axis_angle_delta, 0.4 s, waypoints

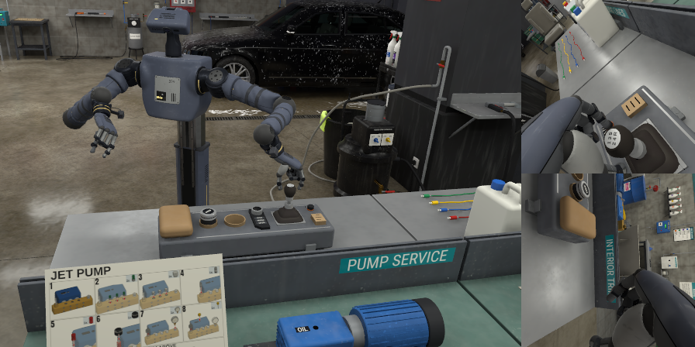R 602 -14 321, 56 -19 -81, 32 95 0, 34, tips 15 13 124, 15 81 125, 7 43 74, -10 40 66, -22 39 60. L 422 652 228, 0 -1 -100, 44 -90 0, 36, tips 15 -12 124, 15 -82 126, 7 -44 74, -10 -40 66, -21 -39 59. Base. Camera 1851 966 914, -88 -26 -40, -31 95 4

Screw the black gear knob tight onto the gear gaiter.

right position: 0.0 0.0 0.0; gripper: 3.4; thumb: 0.0 0.0 0.0; index: 0.0 0.1 0.0; middle: 0.0 0.0 0.0; ring: 0.0 0.0 0.0; little: 0.0 0.0 0.0
left position: 1.1 0.4 -0.2; rotation: 0.60 -0.75 -0.28 0.1; gripper: 3.6; thumb: 0.0 0.0 0.0; index: 0.0 0.0 0.0; middle: 0.0 0.0 0.0; ring: 0.0 0.0 0.0; little: 0.0 0.0 0.0
base: 0.0 0.0 0.0
